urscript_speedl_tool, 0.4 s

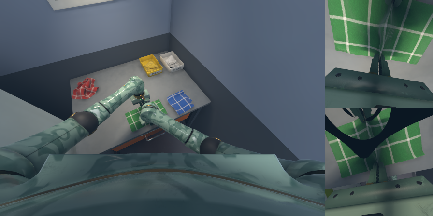R -78 634 273, -10 97 24, 90 -1 43, 3. L -135 634 386, 0 100 0, -90 0 -44, 4. Base. Head 0 60. Camera 1465, 0 87 50, 100 0 0

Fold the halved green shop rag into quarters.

speedl(in_tool([0.016, 0.001, -0.057, 0.02, 0.02, 0.00]), a=5) # right
rq_move(255) # right
speedl(in_tool([-0.001, -0.003, -0.060, 0.00, 0.00, 0.00]), a=5) # left
rq_move(246) # left
set_base([0.000, 0.000, 0.000])
set_head([0.00, 0.00])
